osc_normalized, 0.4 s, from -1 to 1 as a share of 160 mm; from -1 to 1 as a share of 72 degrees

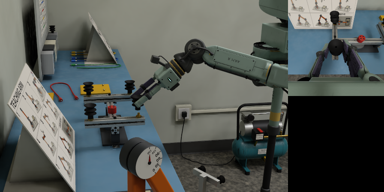R 760 172 1006, 77 -1 -64, -1 -100 0, 38. Base. Camera 956 1459 1452, -15 -94 -32, -99 16 1

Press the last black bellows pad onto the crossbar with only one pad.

[-0.009, 0.023, -0.021, -0.001, 0.000, 0.007, 0.54, 0.000, 0.000, 0.000]
